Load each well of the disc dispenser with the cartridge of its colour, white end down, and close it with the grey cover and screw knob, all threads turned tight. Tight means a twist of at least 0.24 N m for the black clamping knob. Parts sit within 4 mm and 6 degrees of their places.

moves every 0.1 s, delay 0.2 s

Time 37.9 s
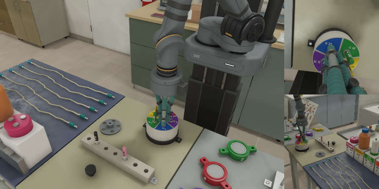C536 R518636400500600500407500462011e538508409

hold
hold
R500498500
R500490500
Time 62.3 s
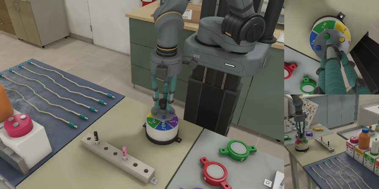C536 R518623408499600500447500585034e549500418

R500501500500555499500
R500501500500555499500
R500501500500555499500
R500501500500555499500
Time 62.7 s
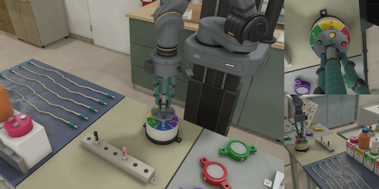C536 R518623408499600500528500596034e549501418

R500501500500556499500
R500501500500556499500
R500501500500555499500
R500501500500555499500
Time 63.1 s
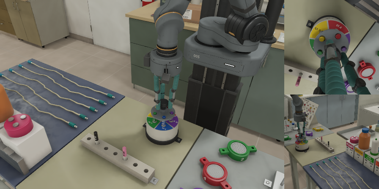C536 R518623408499600500585500553034e550501418

R500501500500555499500
R500501500500555499500
R500501500500555499500
R500501500500555499500
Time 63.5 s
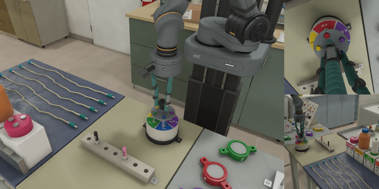C536 R518623408499600500596501472034e550501418

R500501500500552499500
R500501500500532499500e502503502
hold
hold
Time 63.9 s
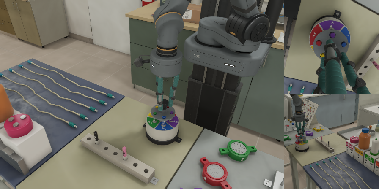C536 R518623408500600500541500409034e551502418

hold
R500501500500500500510
hold
hold
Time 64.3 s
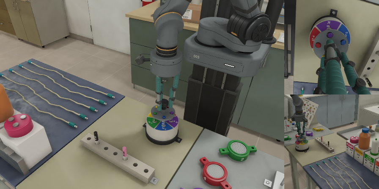C536 R518623408500600500537500407034e551502419

hold
hold
hold
R500500499499487500500
R500500500499465500500
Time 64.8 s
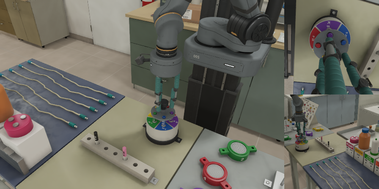C536 R518624408500600500537500407044e551502419

R500500500500451500500
R500500500500446500500
R500500500500445500500
R500500500500445500500
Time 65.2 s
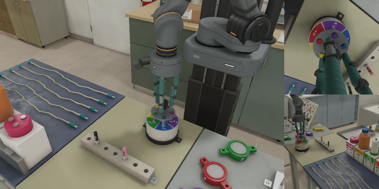C536 R518624408500600500580500440044e550502418

R500500500500445500500
R500500500500444500500
R500500500499445500500e501500500
R500500500499445500500
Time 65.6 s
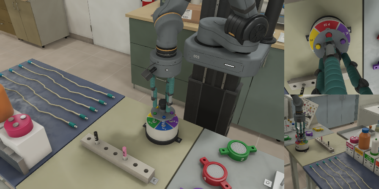C536 R518624408500600501598500519044e549501418

R500500500500445500500
R500500500500445500500
R499500500500445500500
R500500500500445500500
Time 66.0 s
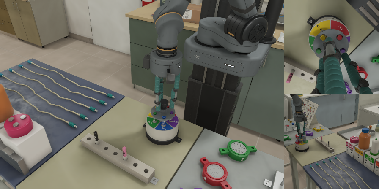C536 R518624408500600500552500586044e549501418

R501500500499445500500
R500500500499445500500e501499501
R499500501500445500500
R500500500500445500500
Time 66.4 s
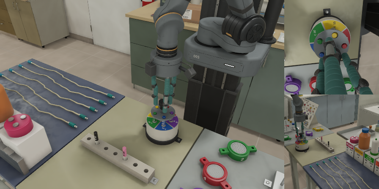C536 R518624408500600500471500596044e549500418

R500500500500445500500
R499500500500444500500
R500500500500445500500
R501500500500446500500
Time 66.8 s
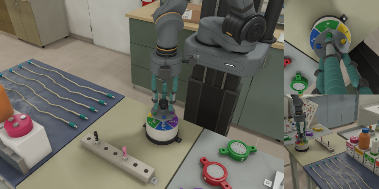C536 R518624408500600500409500542044e548500418

R500500500500445500500
R500500500500445500500e501500500
R500500500500445500500
R501500501500445500500
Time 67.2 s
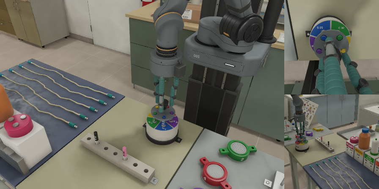C536 R518624408500600500408500461044e547499418

R500500500500445500500
R499500500500445500500
R499500500500458500500
R501500500500480500500
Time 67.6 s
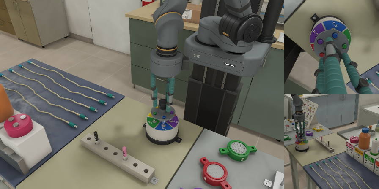C536 R518624408500600500467500406044e546499417

R501500500500495500500
hold
R499500500500500500480
hold
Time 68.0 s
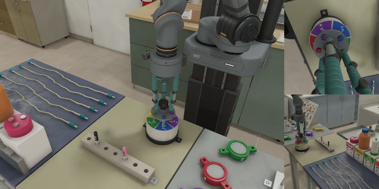C536 R518624408500600500495500400044e546499417

R500500500
hold
hold
hold
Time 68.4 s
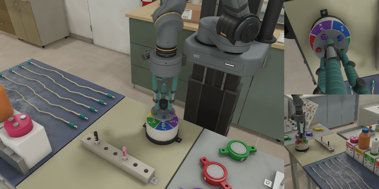C536 R518624408500600500495500400035e545499417

hold
hold
R500500500500513500500
R500500500500535500500
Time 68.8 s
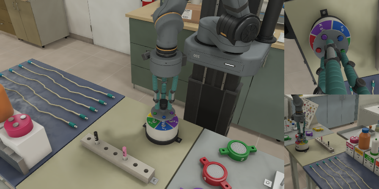C536 R518624408500600500495500400034e546499417

R500500500500550500500
R500500500500554500500
R500500500500555500500
R500500500500555500500
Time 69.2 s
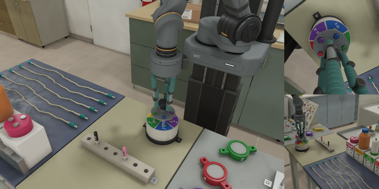C536 R518624408500600500452500412034e546499417

R500500500500555500500
R500500500500555500500e505503501
R500500500500555500500
R500500500500555500500
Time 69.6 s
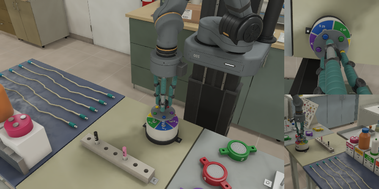C536 R518624408500600500403500477034e547499417

R500500500500555499500
R500500500500555499500
R500500500500555499500
R500500500500555499500
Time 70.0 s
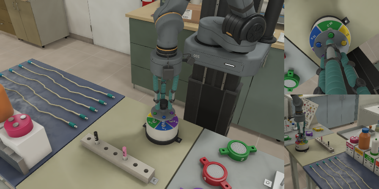C536 R518624408500600500418500557034e548500418

R500500500500555499500
R500500500500555499500
R500500500500556499500
R500500500500556499500e502503500
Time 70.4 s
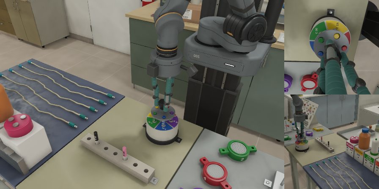C536 R518624408499600500496500600034e549500418

R500500500500555499500
R500500500500555499500
R500500500500555500500
R500500500500555500500
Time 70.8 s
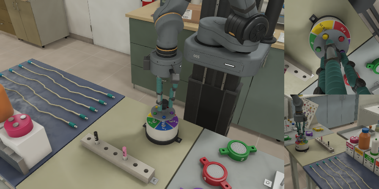C536 R518624408500600500564500576034e549501418

R500500500500556499500
R500500500500555499500
R500500500500555499500
R500500500500555499500
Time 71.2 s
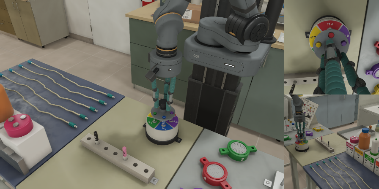C536 R518624408500600500600500493034e550501418

R500500500500556499500e502503502
R500500500500555499500
R500500500500542499500
R500500500500520499500
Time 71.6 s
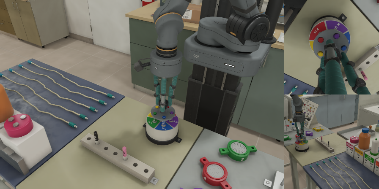C536 R518624408500600500562500421034e551502419

R500500500500505499500
hold
hold
R500500500500500499510
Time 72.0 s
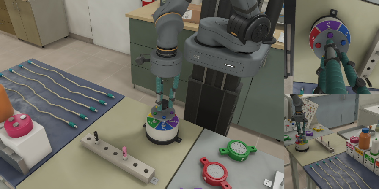C536 R518624408500600500537500407034e551502419

hold
hold
hold
R500500500500500500500
